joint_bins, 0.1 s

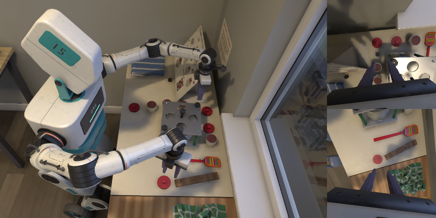R joints 127 18 -125 77 -51 80 145, 520 -121 193, 0 0 -100, 98 -17 0, 40. L joints 96 44 -79 64 87 -107 38, 562 359 176, -1 0 -100, 30 -95 0, 44. Torso joints 256. Base. Camera 558 -571 1172, -12 61 -78, 97 25 5

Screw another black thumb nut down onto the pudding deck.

129 128 128 127 129 129 128 80 131 128 124 127 131 129 151 87 126 128 128 128
